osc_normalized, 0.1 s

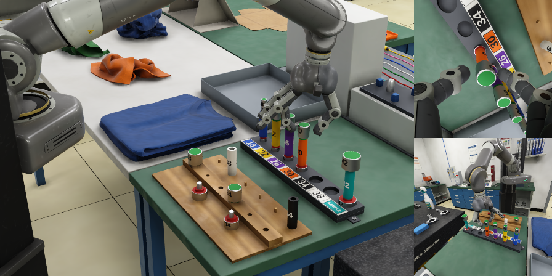R 602 -416 147, -3 9 -99, -36 93 10, 41, tips 0 -32 175, 30 112 167, 0 33 178, -30 111 167. Base. Camera -796 -890 879, 78 42 -46, 47 -88 -2

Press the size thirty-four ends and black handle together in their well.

[-0.005, 0.003, 0.069, 0.000, 0.000, 0.000, 0.39, 0.000, 0.000, 0.000, 0.000, 0.010, -0.014, 0.000, 0.000, 0.000, 0.000, 0.012, -0.007, 0.000, 0.000, 0.000]
